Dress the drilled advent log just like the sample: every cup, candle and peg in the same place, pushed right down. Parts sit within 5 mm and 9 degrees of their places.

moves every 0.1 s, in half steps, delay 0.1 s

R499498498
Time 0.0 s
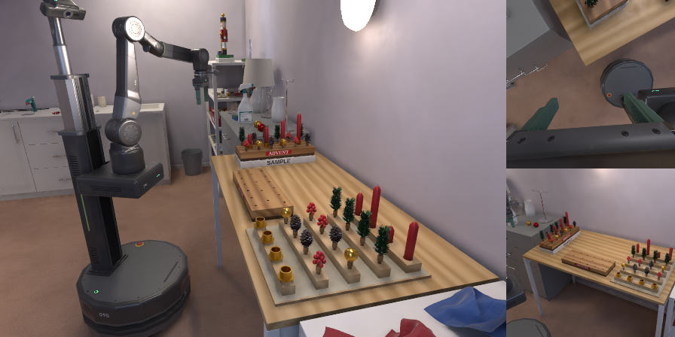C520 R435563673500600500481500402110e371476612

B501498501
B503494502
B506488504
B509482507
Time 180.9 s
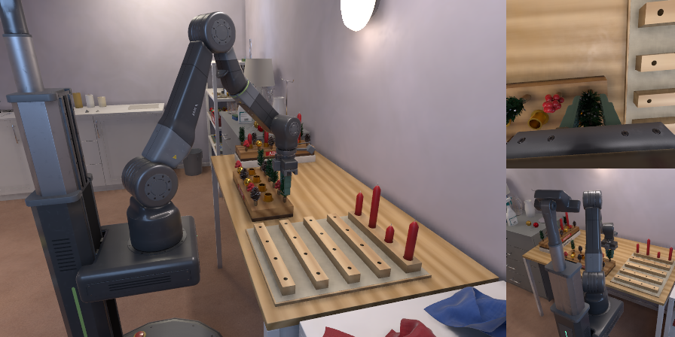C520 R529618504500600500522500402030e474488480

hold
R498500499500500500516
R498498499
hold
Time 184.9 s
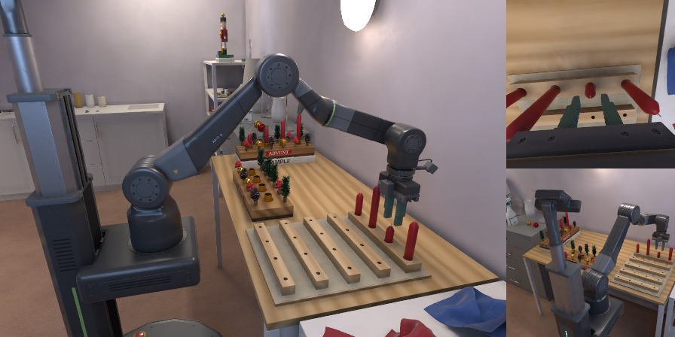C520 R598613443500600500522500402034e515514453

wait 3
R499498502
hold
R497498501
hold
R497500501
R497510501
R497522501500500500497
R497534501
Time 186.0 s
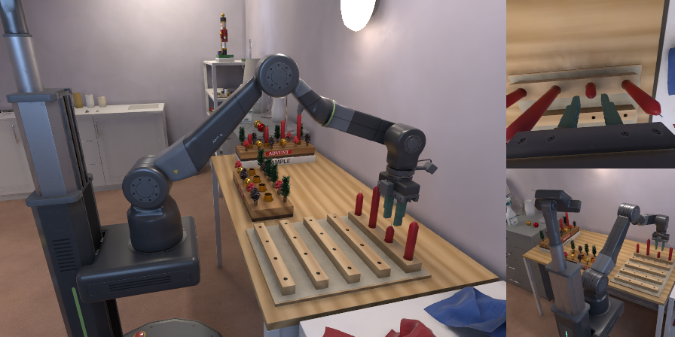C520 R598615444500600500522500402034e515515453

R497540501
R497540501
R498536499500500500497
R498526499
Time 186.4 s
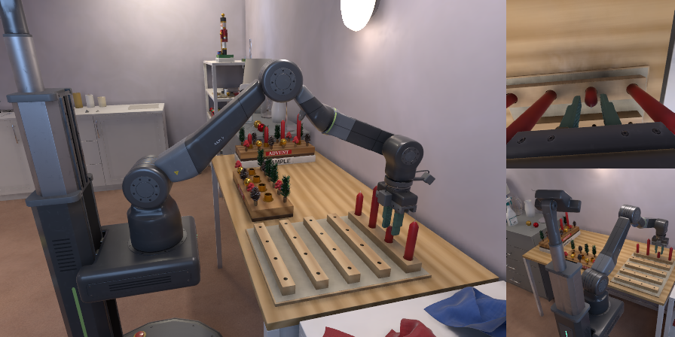C520 R597623444500600500522500402029e518518453

R500516500500500500497
R497506501
R497502501500500500497
hold
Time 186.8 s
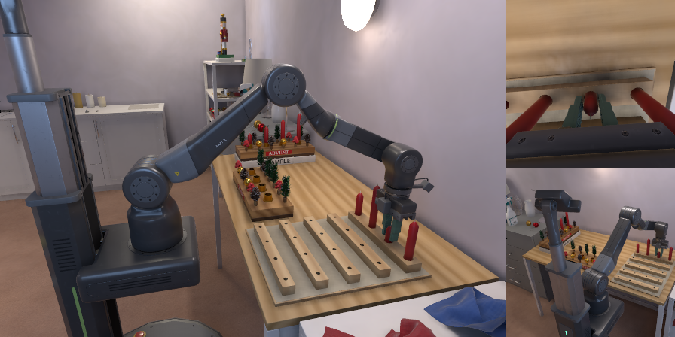C520 R597627444499600500522501402023e519520453

R497498501498500499497
hold
hold
R500482500
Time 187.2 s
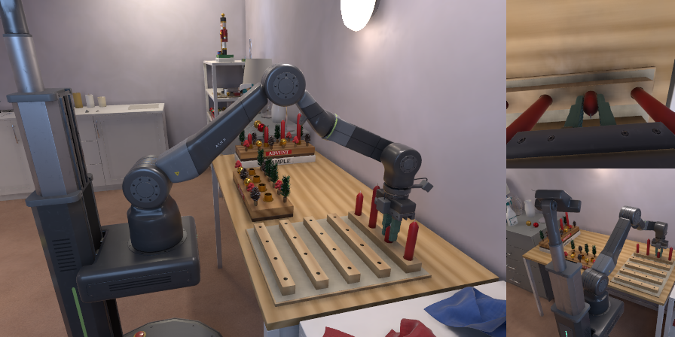C520 R597627444500600500522500403021e519519453

R500466500
R498446499
R498434499
R497420501
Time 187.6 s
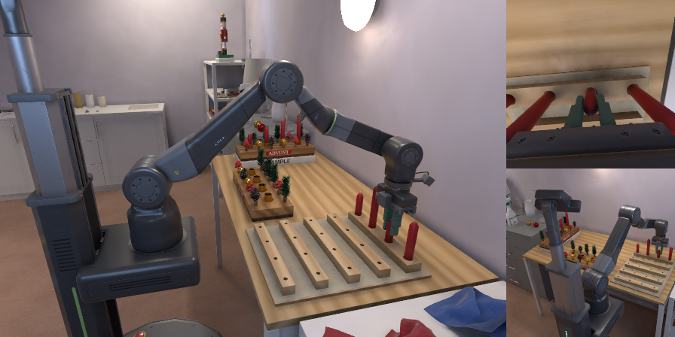C520 R598619443500600500522500402021e516515453

R497408501
R497398501
R497392501
R489392513
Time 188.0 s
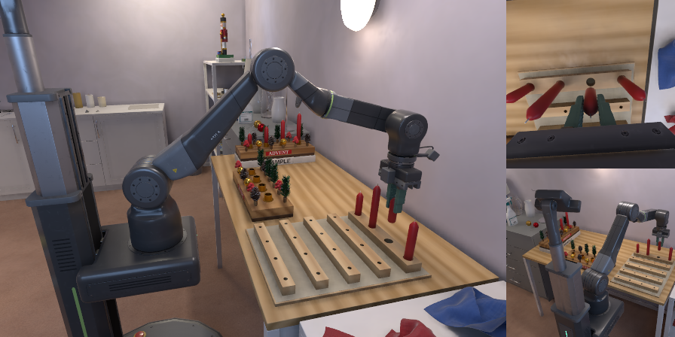C520 R597599444500600500522500402021e510508453

R478400527
R460428554
R443458574
R435480586
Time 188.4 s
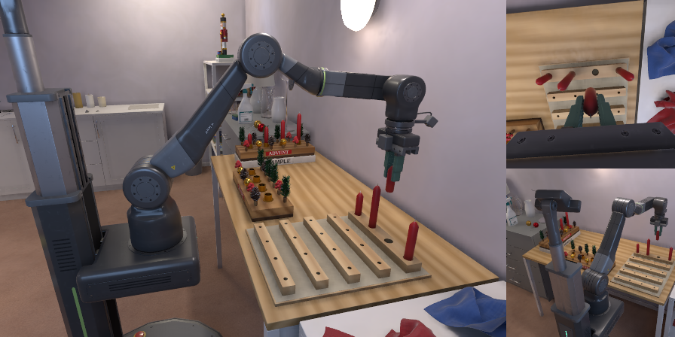C520 R591581452500600500522500402021e500499457

R431494588
R431504588
R431506588
R431506588
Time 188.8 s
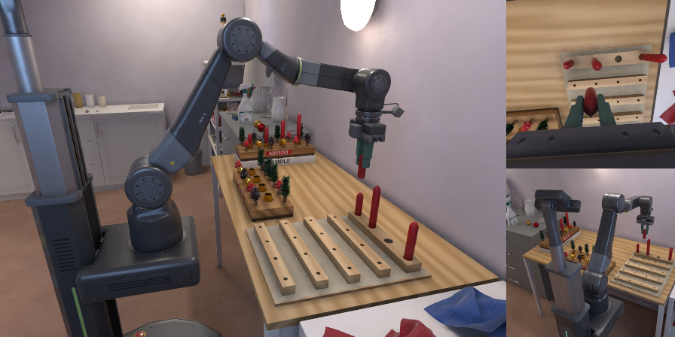C520 R577580471500600499522499402021e488491464

R431506589502500501500
R431506589
R431506589
R431504589
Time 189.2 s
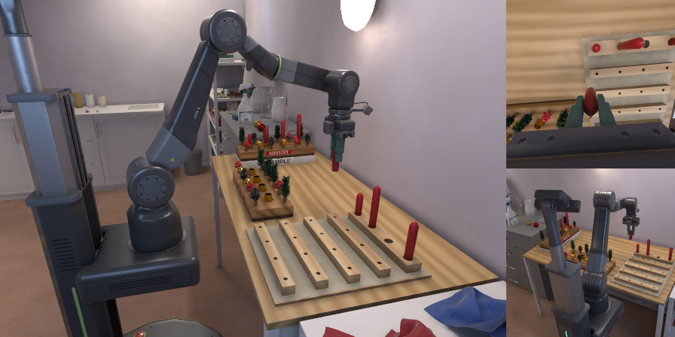C520 R563582490500600500522500402021e478487470

R432506587
R432506587
R432506587
R431504589
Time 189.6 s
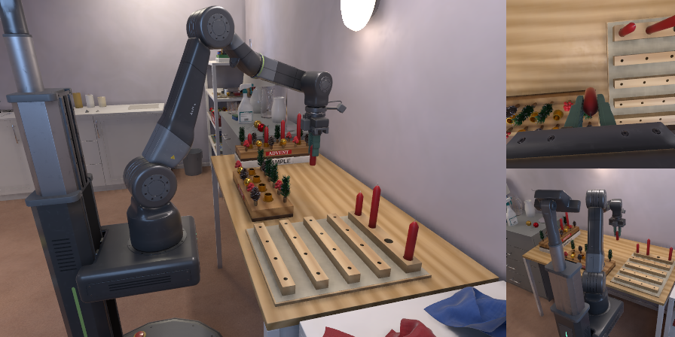C520 R548584509500600500522500402021e471485476

R431504589
R432506587
R432506587
R432506587
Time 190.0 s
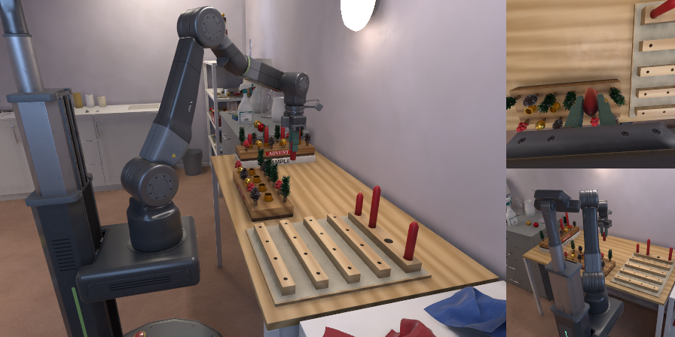C520 R534585528500600500522500402021e465485482

R432504587
R432506587
R432506587
R432506587
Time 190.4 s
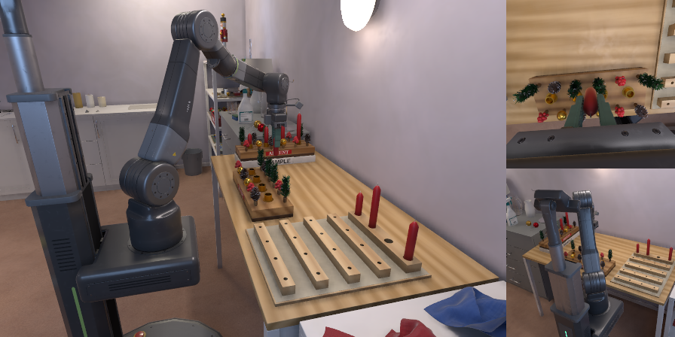C520 R519587547500600500522500402021e459487491

R433506585
R435518581
R439532577
R453554559
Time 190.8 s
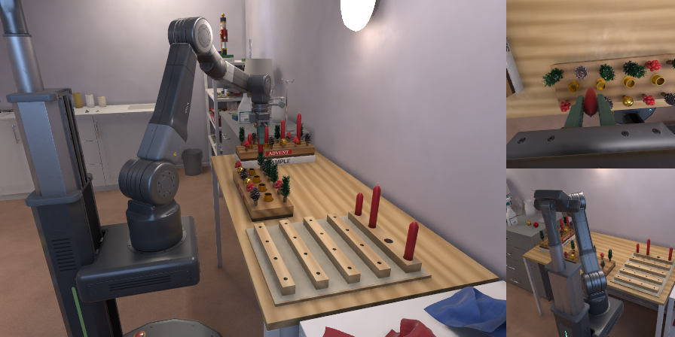C520 R505590566500600500522500402021e455491501

R468570538
R482570522
R489560513
R494544504
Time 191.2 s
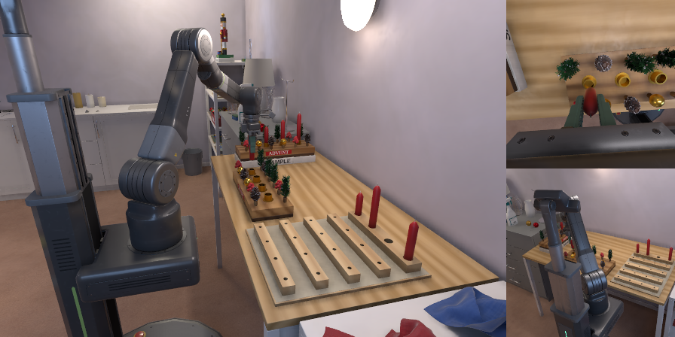C520 R499604574500600500522500402021e456497509

R498528499
R499514497
hold
hold
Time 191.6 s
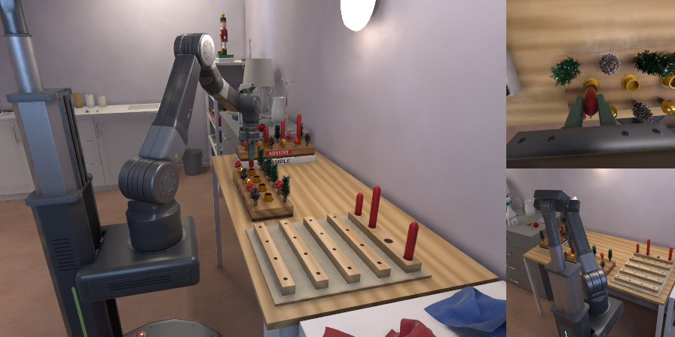C520 R499610574500600500522500402021e456499511

hold
hold
hold
R500498496
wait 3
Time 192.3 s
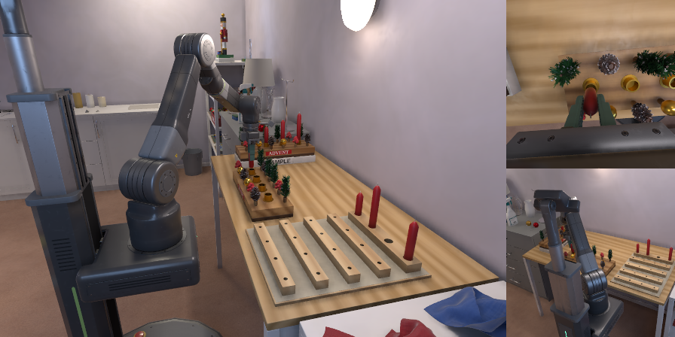C520 R499610574500600500522500402021e456498511

R501504498
R501510498
R499518497
R499522497
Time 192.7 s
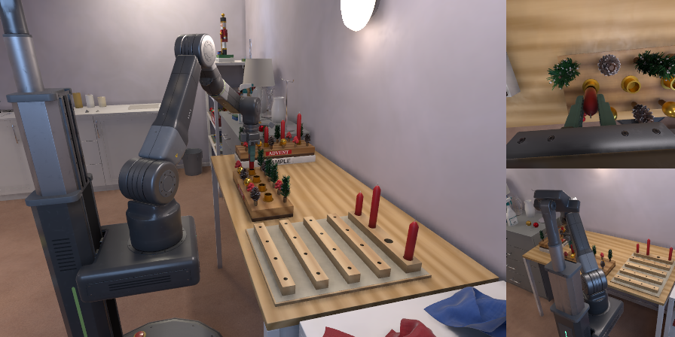C520 R499612574500600500522500402021e457499512

R499524497
R499520497
R498514499
R500508500
